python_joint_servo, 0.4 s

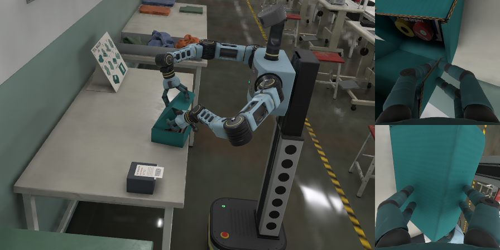R joints 91 10 -91 64 -72 101 57, 471 -26 977, -35 0 -94, -94 2 35, 91, tips 19 -52 131, 19 55 131, -19 53 131, -19 -53 131. L joints 64 61 -92 126 -160 33 174, 489 85 909, 64 -53 -56, 37 85 -38, 0, tips 18 8 131, 19 -7 130, -19 -11 131, -19 2 128. Torso joints 693. Base. Camera 388 1719 1807, 1 -88 -48, -99 -6 8
right.servo_j([1.590, 0.173, -1.591, 1.112, -1.252, 1.768, 0.993])
right.gripper.move(0.091)
right.move_thumb(0.019, -0.052, 0.131)
right.move_index(0.019, 0.055, 0.131)
right.move_middle(-0.019, 0.053, 0.131)
right.move_ring(-0.019, -0.053, 0.131)
left.servo_j([1.113, 1.070, -1.607, 2.192, -2.795, 0.577, 3.030])
left.gripper.move(0.000)
left.move_thumb(0.018, 0.008, 0.131)
left.move_index(0.019, -0.007, 0.130)
left.move_middle(-0.019, -0.011, 0.131)
left.move_ring(-0.019, 0.002, 0.128)
torso.move(0.693)
base.move(0.000, 0.000, 0.000)

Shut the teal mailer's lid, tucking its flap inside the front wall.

right.servo_j([1.589, 0.172, -1.590, 1.100, -1.250, 1.763, 1.008])
right.gripper.move(0.087)
right.move_thumb(0.019, -0.053, 0.131)
right.move_index(0.019, 0.051, 0.131)
left.servo_j([1.126, 1.059, -1.614, 2.161, -2.751, 0.567, 3.007])
left.move_thumb(0.020, -0.012, 0.120)
left.move_index(0.017, 0.023, 0.108)
left.move_middle(-0.020, 0.025, 0.105)
left.move_ring(-0.020, -0.010, 0.123)
